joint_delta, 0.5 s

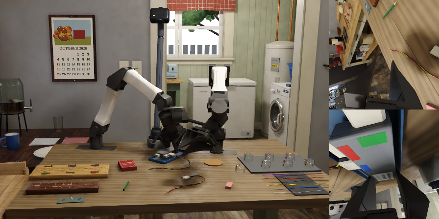R joints 73 25 98 49 59 -72, 127 89 24, -46 27 -85, -54 -84 2, 44. L joints 2 12 106 21 56 59, 484 159 141, 52 -58 -62, -44 44 -78, 33. Camera 1764 222 537, -98 -10 -19, -10 99 0

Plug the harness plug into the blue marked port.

R500499516466497497490
